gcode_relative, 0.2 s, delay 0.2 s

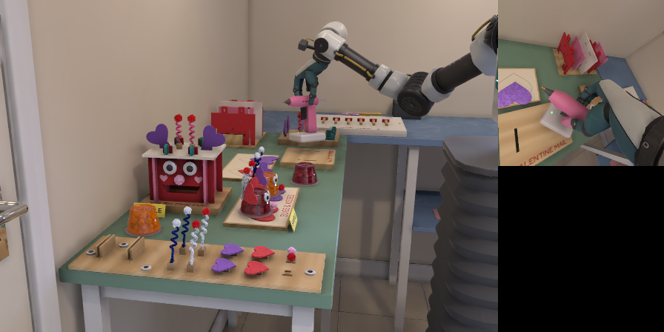R 513 -583 183, -4 8 -100, 72 -68 -8, 28, tips 16 24 124, 24 67 125, 6 66 125, -10 42 56, -22 41 51. Base. Camera 345 1119 434, 20 -94 -27, -98 -20 0

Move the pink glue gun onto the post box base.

G91 G1 X-13.4 Y14.0 Z-3.9 A-1.8 B-0.5 C-8.6 S13.3
